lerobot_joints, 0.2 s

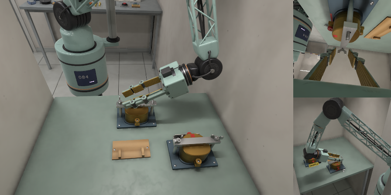R joints -39 49 107 -35 82 -15, 558 178 130, -17 -87 -46, 98 -19 0, 56. Torso joints 126. Base. Camera 1052 67 625, -67 26 -69, 31 95 6
{"j1.pos": -39.0, "j2.pos": 49.1, "j3.pos": 106.9, "j4.pos": -35.3, "j5.pos": 82.0, "j6.pos": -15.3, "grip.pos": 32, "t1.pos": 126.0, "forward.pos": 0.0, "left.pos": 0.0, "turn_left.pos": 0.0}

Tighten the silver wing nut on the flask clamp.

{"j1.pos": -36.8, "j2.pos": 42.8, "j3.pos": 110.7, "j4.pos": -32.6, "j5.pos": 71.4, "j6.pos": -18.1, "grip.pos": 20, "t1.pos": 126.0, "forward.pos": -0.1, "left.pos": -0.1, "turn_left.pos": 0.0}
